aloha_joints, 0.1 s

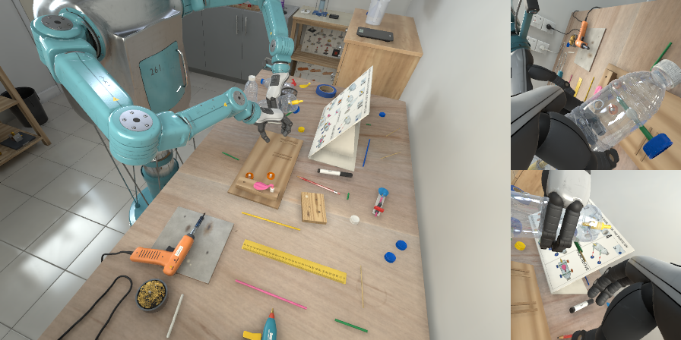R joints 78 29 -92 104 27 -44 56, 530 8 939, 25 18 -95, 72 63 30, 46, tips 15 17 124, 24 78 125, 7 77 125. L joints 110 42 -125 103 -72 28 122, 505 146 941, 38 6 -92, 12 99 11, 22, tips 20 -28 123, 21 -66 125, 4 -63 124. Torso joints 325. Base. Camera 666 -668 1471, -19 67 -72, 94 34 7
[1.916, 0.739, -2.178, 1.798, -1.263, 0.484, 2.125, 0.23, 0.020, -0.028, 0.123, 0.021, -0.066, 0.125, 0.004, -0.063, 0.124, 1.363, 0.511, -1.611, 1.808, 0.479, -0.762, 0.981, 0.48, 0.015, 0.017, 0.124, 0.024, 0.078, 0.125, 0.007, 0.077, 0.125, 0.325, 0.000, 0.000, 0.000]

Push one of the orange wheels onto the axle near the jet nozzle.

[1.868, 0.656, -2.163, 1.682, -1.177, 0.542, 2.187, 0.07, 0.022, -0.037, 0.121, 0.021, -0.056, 0.123, 0.004, -0.063, 0.124, 1.393, 0.481, -1.665, 1.725, 0.581, -0.763, 0.968, 0.48, 0.015, 0.016, 0.124, 0.024, 0.077, 0.125, 0.007, 0.078, 0.125, 0.325, 0.000, 0.000, 0.000]
